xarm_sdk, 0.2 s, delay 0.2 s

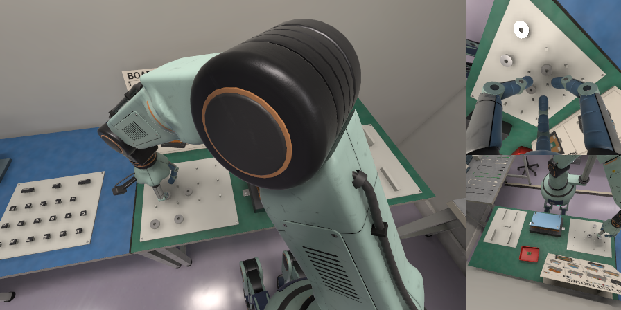R 346 358 84, -1 -2 -100, 99 13 -1, 34, tips 0 -28 146, 20 12 145, -21 12 145. Base. Head -10 56. Camera 50 198 643, 55 -10 -83, -17 -98 0
arm.set_servo_cartesian([345.7, 357.7, 84.0, -179.3, 0.9, 97.5])
arm.set_gripper_position(205)
arm.move_thumb(0.0, -27.8, 145.6)
arm.move_index(20.4, 11.7, 145.2)
arm.move_middle(-20.9, 12.0, 145.1)
base.move(0.0, 0.0, 0.0)
head.move(-10.0, 55.9)

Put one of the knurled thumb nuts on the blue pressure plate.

arm.set_servo_cartesian([347.1, 368.1, 46.7, -179.7, 0.4, 89.9])
arm.set_gripper_position(252)
arm.move_thumb(0.0, -29.5, 147.0)
arm.move_index(25.2, 14.5, 146.6)
arm.move_middle(-24.9, 14.8, 146.6)
